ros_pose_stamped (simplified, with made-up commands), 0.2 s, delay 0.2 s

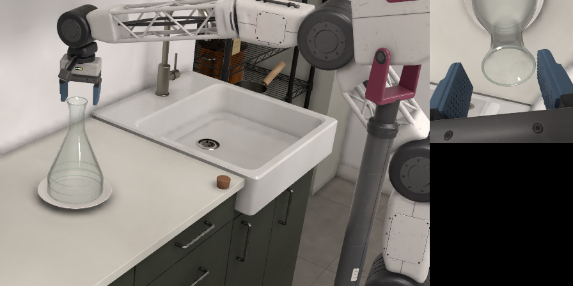R 518 723 1193, 0 0 -100, 24 97 0, 70. Camera -1200 816 1933, 87 -23 -44, -21 -97 10
pose: {position: {x: 0.5185, y: 0.7233, z: 1.1934}, orientation: {x: 0.122, y: 0.993, z: -0.001, w: 0.000}}
gripper: {position: 0.0703}

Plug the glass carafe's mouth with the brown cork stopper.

pose: {position: {x: 0.5201, y: 0.6400, z: 1.2074}, orientation: {x: 0.122, y: 0.993, z: 0.000, w: 0.000}}
